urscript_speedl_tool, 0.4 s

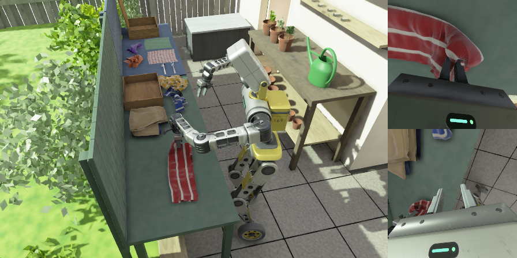R 22 1082 1574, -26 97 1, 75 20 63, 40. L -127 1220 1228, 0 100 -1, -7 1 100, 10. Base. Camera 2112, -2 66 75, 100 3 0

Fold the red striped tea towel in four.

speedl(in_tool([0.000, 0.000, 0.000, 0.00, 0.00, 0.00]), a=5) # right
rq_move(162) # right
speedl(in_tool([-0.001, -0.062, -0.089, 0.00, 0.00, 0.00]), a=5) # left
rq_move(243) # left
set_base([0.000, 0.000, 0.000])
